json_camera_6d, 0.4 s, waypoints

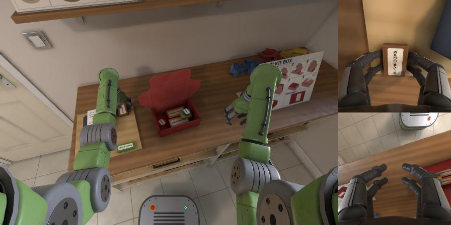R 302 32 662, 0 57 82, -100 0 0, 32, tips 18 -24 146, 18 24 147, -18 24 147, -18 -24 147. L -278 -18 872, 0 57 82, -94 28 -20, 60, tips 18 38 147, 18 -38 147, -18 -38 147, -18 38 147. Base. Head 0 55. Camera 733, 0 -57 -82
{"right": {"position": [0.302, 0.032, 0.662], "rotation": [0.000, 0.821, -0.570, -1.000, 0.003, 0.004], "gripper": 0.032, "thumb": [0.018, -0.024, 0.146], "index": [0.018, 0.024, 0.147], "middle": [-0.018, 0.024, 0.147], "ring": [-0.018, -0.024, 0.147]}, "left": {"position": [-0.278, -0.018, 0.872], "rotation": [0.342, 0.772, -0.537, -0.940, 0.279, -0.198], "gripper": 0.060, "thumb": [0.018, 0.038, 0.147], "index": [0.018, -0.038, 0.147], "middle": [-0.018, -0.038, 0.147], "ring": [-0.018, 0.038, 0.147]}, "base": [0.000, 0.000, 0.000], "head": [0.000, 0.961]}

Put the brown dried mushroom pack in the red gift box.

{"right": {"position": [0.301, 0.032, 0.662], "rotation": [0.000, 0.821, -0.571, -1.000, 0.002, 0.003], "gripper": 0.032, "thumb": [0.018, -0.023, 0.147], "index": [0.018, 0.024, 0.147], "middle": [-0.018, 0.024, 0.146], "ring": [-0.018, -0.024, 0.147]}, "left": {"position": [-0.278, -0.018, 0.872], "rotation": [0.342, 0.772, -0.537, -0.940, 0.279, -0.198], "gripper": 0.034, "thumb": [0.018, 0.030, 0.146], "index": [0.018, -0.027, 0.146], "middle": [-0.018, -0.027, 0.146], "ring": [-0.018, 0.030, 0.146]}, "base": [0.000, 0.000, 0.000], "head": [-0.001, 0.961]}
